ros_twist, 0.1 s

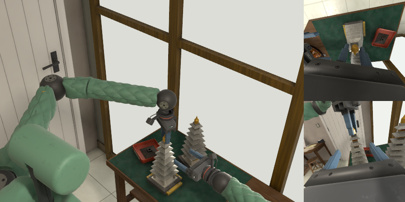R 704 -124 245, 28 96 0, 96 -28 0, 88. L 739 -12 279, 0 0 -100, 61 79 0, 33. Camera -350 -586 1314, 71 42 -56, 51 -86 -1

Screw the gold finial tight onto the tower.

right_twist: {linear: {x: 0.000, y: 0.000, z: 0.000}, angular: {x: 0.00, y: 0.00, z: 0.00}}
right_gripper: {position: 0.088}
left_twist: {linear: {x: 0.000, y: 0.004, z: -0.003}, angular: {x: 0.01, y: 0.00, z: 1.96}}
left_gripper: {position: 0.033}
